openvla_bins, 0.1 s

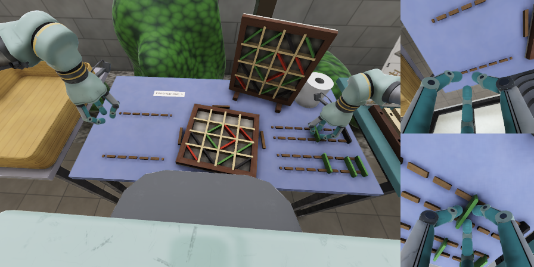R 475 -7 689, 0 55 84, 100 5 -3, 21, tips 0 -18 147, 16 9 147, -16 9 147. L -299 -58 540, 0 54 84, 99 -12 7, 21, tips 0 18 147, 17 -9 147, -16 -9 147. Base. Camera 599, 0 -54 -84

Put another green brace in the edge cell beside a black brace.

128 128 128 128 128 128 34 128 130 128 126 127 128 130 127 128 128 128 128 128 128 128 37 128 128 128 128 128 128 128 128 128 128 128 128
